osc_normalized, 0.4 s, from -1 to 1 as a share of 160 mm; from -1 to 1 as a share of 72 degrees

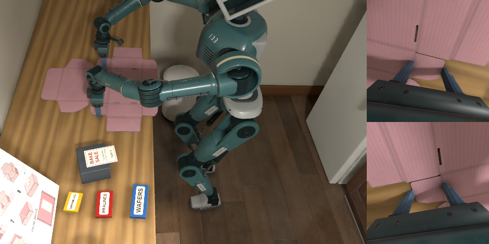R 567 -246 14, 0 4 -100, 0 100 4, 72. L 571 64 15, 3 -6 -100, 0 100 -6, 70. Base. Camera 390 1154 1227, -12 -64 -76, -99 7 10

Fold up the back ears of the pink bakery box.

[0.003, 0.022, 0.142, 0.000, 0.000, 0.000, -0.27, 0.002, -0.017, 0.139, 0.000, 0.006, 0.001, -0.27, -0.001, 0.001, 0.001]
